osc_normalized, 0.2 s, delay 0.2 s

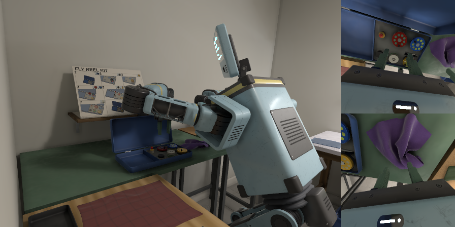R 390 -13 91, 0 0 -100, 41 -91 0, 49. L 429 238 132, 0 0 -100, 0 -100 0, 49. Base. Camera -408 909 432, 75 -64 -18, -64 -77 5

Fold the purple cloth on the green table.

[0.144, -0.108, -0.014, 0.000, 0.000, -0.008, 0.36, 0.025, -0.211, -0.061, -0.001, 0.000, -0.043, 0.36, 0.000, 0.000, 0.000]
